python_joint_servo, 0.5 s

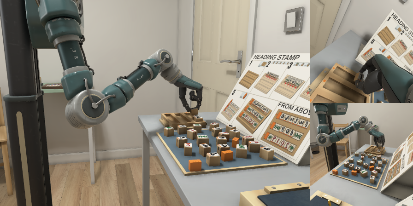R joints 11 20 -29 118 -2 -77 35, 512 -77 61, 17 2 -99, 99 0 17, 10, tips 15 29 124, 15 64 125, 7 44 63, -10 42 56, -22 42 50. Torso joints 727. Base. Camera 196 -936 263, 19 96 -20, 98 -19 0
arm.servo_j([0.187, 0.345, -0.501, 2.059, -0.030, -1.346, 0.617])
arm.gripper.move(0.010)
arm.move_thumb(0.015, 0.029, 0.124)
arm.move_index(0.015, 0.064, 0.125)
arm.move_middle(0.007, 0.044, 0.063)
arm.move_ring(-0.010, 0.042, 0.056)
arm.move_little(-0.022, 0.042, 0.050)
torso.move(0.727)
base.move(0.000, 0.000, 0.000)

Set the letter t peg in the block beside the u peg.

arm.servo_j([0.160, 0.348, -0.503, 2.041, -0.046, -1.300, 0.629])
arm.gripper.move(0.000)
arm.move_thumb(0.017, 0.049, 0.117)
arm.move_index(0.018, 0.045, 0.118)
arm.move_middle(0.006, 0.044, 0.063)
